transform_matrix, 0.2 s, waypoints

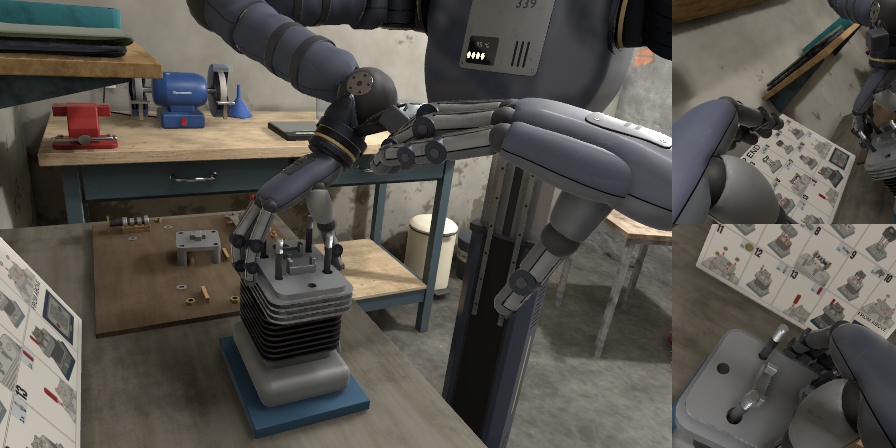R 505 -40 1016, 8 16 -98, 91 -42 0, 94, tips 15 -11 123, 21 99 125, 4 99 126, -13 99 123, -28 99 105. L 595 196 1165, 3 -65 -76, -4 76 -65, 96, tips 15 12 123, 21 -106 124, 4 -107 125, -13 -107 121, -28 -103 103. Base. Camera 895 335 1286, -72 -58 -36, -65 76 7
right matrix: 0.412 0.908 0.077 0.505 0.894 -0.419 0.159 -0.040 0.177 0.003 -0.984 1.016; gripper: 0.094; thumb: 0.015 -0.011 0.123; index: 0.021 0.099 0.125; middle: 0.004 0.099 0.126; ring: -0.013 0.099 0.123; little: -0.028 0.099 0.105
left matrix: -0.999 -0.036 0.031 0.595 -0.048 0.763 -0.645 0.196 -0.001 -0.646 -0.763 1.165; gripper: 0.096; thumb: 0.015 0.012 0.123; index: 0.021 -0.106 0.124; middle: 0.004 -0.107 0.125; ring: -0.013 -0.107 0.121; little: -0.028 -0.103 0.103
base: 0.000 0.000 0.000

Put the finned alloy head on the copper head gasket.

right matrix: 0.412 0.908 0.078 0.504 0.894 -0.419 0.160 -0.040 0.178 0.004 -0.984 1.015; gripper: 0.080; thumb: 0.015 -0.001 0.125; index: 0.021 0.093 0.126; middle: 0.004 0.096 0.126; ring: -0.013 0.098 0.123; little: -0.030 0.099 0.105
left matrix: -0.999 -0.035 0.032 0.594 -0.048 0.763 -0.645 0.196 -0.001 -0.646 -0.763 1.166; thumb: 0.016 0.012 0.123; middle: 0.004 -0.106 0.125; little: -0.028 -0.105 0.103
